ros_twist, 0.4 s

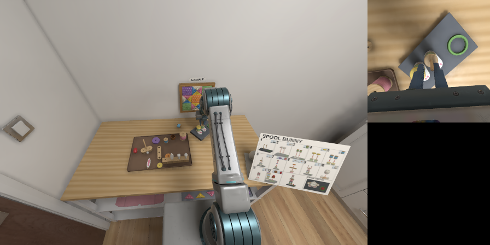R 710 -46 857, 13 -2 -99, -3 -100 2, 19. Base. Camera 5 143 1562, 71 -5 -70, -7 -100 0

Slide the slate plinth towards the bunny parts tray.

twist: {linear: {x: 0.001, y: 0.001, z: 0.000}, angular: {x: 0.01, y: 0.02, z: 0.00}}
gripper: {position: 0.009}
cmd_vel: {linear: {x: 0.000, y: 0.000}, angular: {z: 0.000}}
